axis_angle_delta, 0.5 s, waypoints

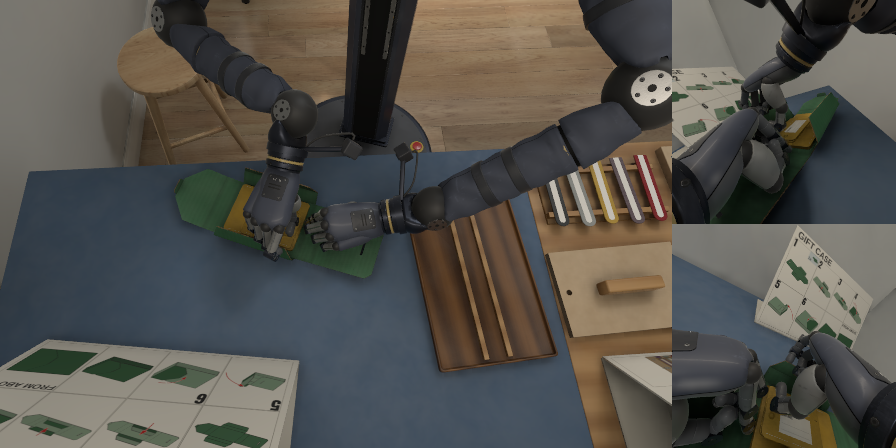R 564 -30 838, 37 8 -93, 93 -9 36, 18, tips 17 24 106, 17 71 107, 7 43 74, -10 41 64, -22 39 58. L 498 1 809, 1 -65 -76, -54 64 -55, 0, tips 21 -44 80, 17 -51 125, 6 -43 74, -10 -40 66, -22 -39 60. Base. Camera 751 107 1501, -35 -9 -93, -26 96 1

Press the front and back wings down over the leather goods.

right position: -1.4 -2.4 3.5; rotation: 0.42 0.90 0.14 5.5; gripper: 1.8; thumb: 0.0 0.0 0.0; index: 0.0 0.0 0.0; middle: 0.0 0.0 -0.1; ring: 0.0 -0.1 0.1; little: 0.1 0.0 0.1
left position: -0.1 0.0 -0.4; rotation: 0.90 0.43 0.03 0.5; thumb: 0.1 -0.1 0.0; index: 0.0 0.0 -0.1; middle: 0.0 0.0 0.0; ring: 0.0 0.1 0.0; little: 0.0 0.0 0.0
base: 0.0 0.0 0.0
